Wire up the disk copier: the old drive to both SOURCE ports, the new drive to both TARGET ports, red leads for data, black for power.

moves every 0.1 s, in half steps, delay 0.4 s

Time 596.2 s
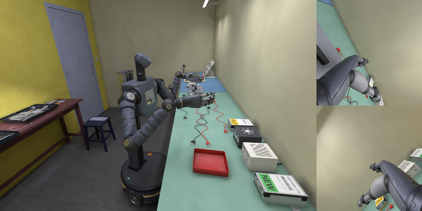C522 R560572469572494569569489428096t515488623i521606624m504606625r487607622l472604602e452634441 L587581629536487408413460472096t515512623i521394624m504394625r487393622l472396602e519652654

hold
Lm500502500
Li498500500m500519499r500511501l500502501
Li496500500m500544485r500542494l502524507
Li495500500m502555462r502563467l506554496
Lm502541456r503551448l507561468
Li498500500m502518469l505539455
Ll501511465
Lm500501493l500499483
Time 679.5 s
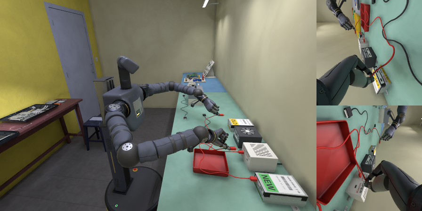C522 R580629417577562487517500599000t515538626i516552626m506544567r490542559l479541554e466600375 L603632518578562487516500599000t515464625i517448626m506457568r490458560l479460554e523597610

hold
L500502500
L506514498503500501500
L510528493505498502500
L516536491505498502500
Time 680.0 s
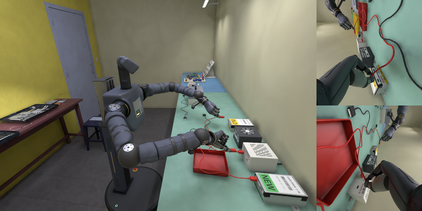C522 R580630417577562487516500599000t515538626i516552626m506544567r490542559l479541554e466601375 L604635518578562487516500599000t515464625i517448626m506457568r490458560l479460554e523598610

R500500500 L521536493503498503500e515506479
L522524495
L520510496
L512504497502500499500
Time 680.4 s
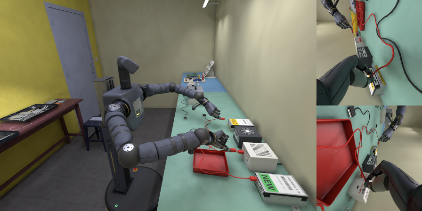C522 R580630417577562487516500599000t515538626i516552626m506544567r490542559l479541554e466601375 L605639517577563489515498599000t515464625i517448626m506457568r490458560l479460554e524599608

hold
hold
hold
L500500500500496500500
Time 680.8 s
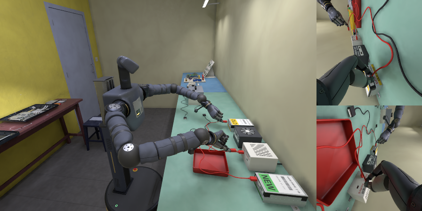C522 R580630417577562487516500599000t515538626i516552626m506544567r490542559l479541554e466600375 L610643516576564490515497599000t515464625i517448626m506457568r490458560l479460554e527600604

L500500500500492500500
L499500498501490502500
L499498498503490501500
L501498497502490499500
L501498497499490498500
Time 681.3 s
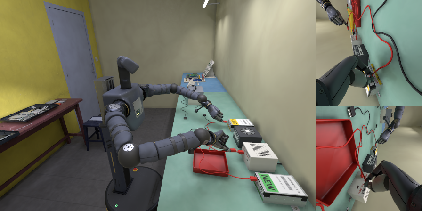C522 R580630417577562487516500599000t515538626i516552626m506544567r490542559l479541554e466600375 L610644516577564492514496599000t515464625i517448626m506457568r490458560l479460554e527600604

L500500500500494500500
hold
hold
hold
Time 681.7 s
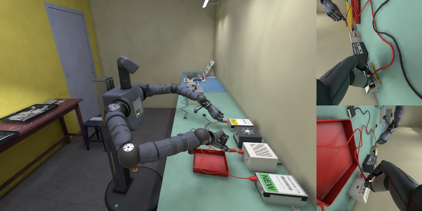C522 R580630417577562487516500599000t515538626i516552626m506544567r490542559l479541554e466600375 L610643516577564499505496600000t515464625i517448626m506457568r490458560l479460554e528600603

L500500500504504498500
L500502500506506498500
L500502500505506496500
L498500501505506496500
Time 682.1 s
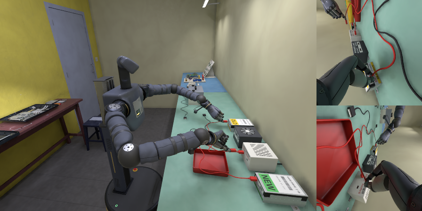C522 R580630417577562487516500599000t515538626i516552626m506544567r490542559l479541554e466600375 L610643516577564500504495600000t515464625i517448626m506457568r490458560l479460554e528600603

L498500501506506498500
L500500500507506497500
L500500500507506497500
L500500500506506498500
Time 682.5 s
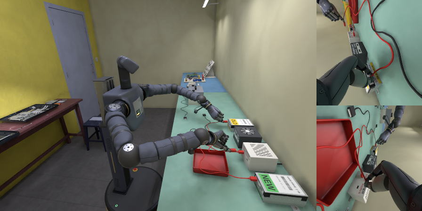C522 R580630417577562487516500599000t515538626i516552626m506544567r490542559l479541554e466600375 L610644516578562499507492599000t515464625i517448626m506457568r490458560l479460554e528600602

L500502500506506498500
L500502500506506498500
hold
hold
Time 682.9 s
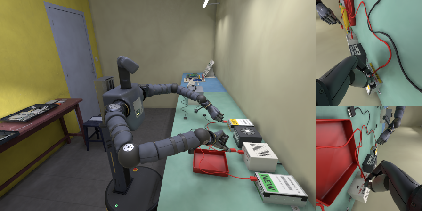C522 R580630417577562487516500599000t515538626i516552626m506544567r490542559l479541554e466600375 L610644516579561499512487598000t515464625i517448626m506457568r490458560l479460554e528599602

L500498500498498501500
L500498500494494502500e502494499
L500498500493492503500
L500496500493492503500
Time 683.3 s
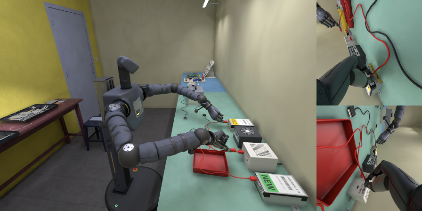C522 R580630417577562487516500599000t515538626i516552626m506544567r490542559l479541554e466600375 L610644516580560498515484598000t515464625i516448626m506457568r490458560l479460554e529599602

L498498501495492504500
L498498501495494504500
L499498498494494502500
L499498498494494502500
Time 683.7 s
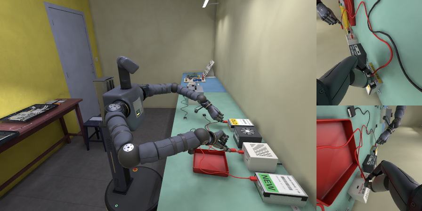C522 R580630417577562487516500599000t515538626i516552626m506544567r490542559l479541554e466601375 L610644516579561499511488599000t515464625i517448626m506457568r490458560l479460554e529598602

L499498498496496502500
hold
hold
L500500500501502497500
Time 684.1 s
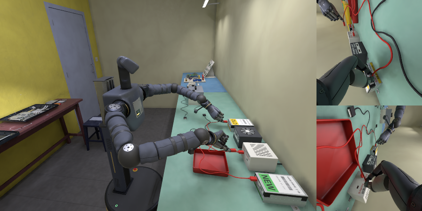C522 R580630417577562487516500599000t515538626i516552626m506544567r490542559l479541554e466601375 L610644516578563500506492599000t515464625i517448626m506457568r490458560l479460554e528599602

L498502501505504496500
L499502503507506495500
L501502502505506496500
L500500500505506496500
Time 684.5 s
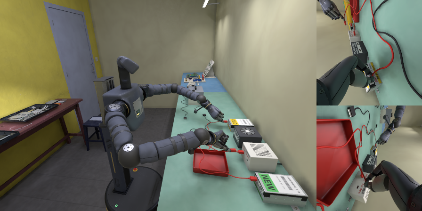C522 R580630417577562487516500599000t515538626i516552626m506544567r490542559l479541554e466601375 L610643516577563501505493600000t515464625i517448626m506457568r490458560l479460554e528599602

L498500501506506493500
L498500501506506493500
L498502501505506496500
L500502500505506496500
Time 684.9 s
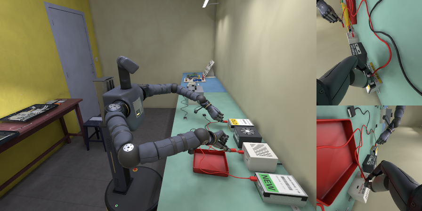C522 R580630417577562487516500599000t515538626i516552626m506544567r490542559l479541554e466601375 L610644516580561500509489599000t515464625i517448626m506457568r490458560l479460554e528599602

L500502500505504496500
L500500500503502497500
hold
hold
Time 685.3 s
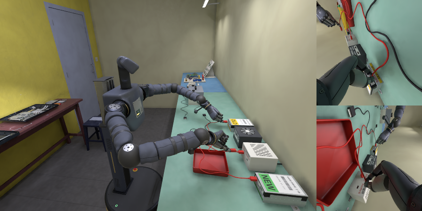C522 R580630417577562487516500599000t515538626i516552626m506544567r490542559l479541554e466601375 L610644516582557498513485598000t515464625i517448626m506457568r490458560l479460554e528599603

L500498500496498502500
L500498500493496503500
L500498500493496503500
L498498501493496503500
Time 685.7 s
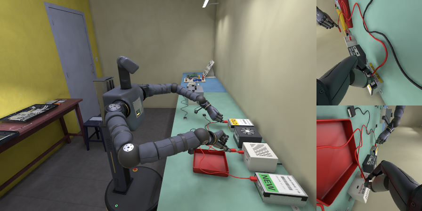C522 R580630417577562487516500599000t515538626i516552626m506544567r490542559l479541554e466601375 L610644516583556498514482597000t515464625i517448626m506457568r490458560l479460554e528598603

L498498501493496503500
L500500500493496503500
L500498500493496503500
L500498500494496502500
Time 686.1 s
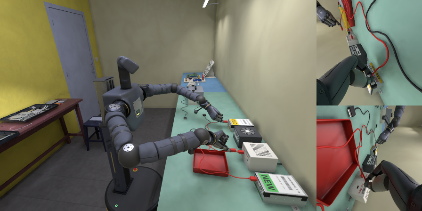C522 R580630417577562487516500599000t515538626i516552626m506544567r490542559l479541554e466601375 L610644516582557498512487598000t515464625i517448626m506457568r490458560l479460554e528599603

L500498500496498502500
hold
hold
hold
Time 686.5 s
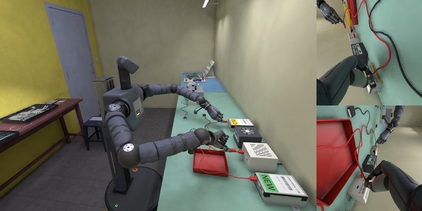C522 R580630417577562487516500599000t515538626i516552626m506544567r490542559l479541554e466601375 L610644516581559497509493599000t515464625i517448626m506457568r490458560l479460554e527600604

L502500499503502497500
L504502498505502496500
L504502498
L504500500504500498500
L506498499504500498500
